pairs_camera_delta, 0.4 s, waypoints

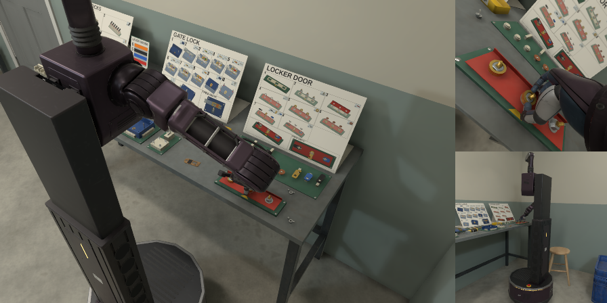R 81 134 1291, -1 73 68, 49 -59 64, 14, tips 14 21 91, 14 57 92, 5 37 53, -8 34 48, -18 34 44. Base. Camera 1803, 0 -73 -68

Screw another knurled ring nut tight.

position x=+0 y=+0 z=+0 rotation rx=+0.3 ry=+5.5 rz=+4.6 grip=-14 thumb thumb_x=+0 thumb_y=+6 thumb_z=-2 index index_x=+1 index_y=-8 index_z=-3 middle middle_x=+0 middle_y=+0 middle_z=+0 ring ring_x=+0 ring_y=+1 ring_z=-1 little little_x=+0 little_y=+1 little_z=-1 | base forward=+0 left=+0 turn_left=+0.0
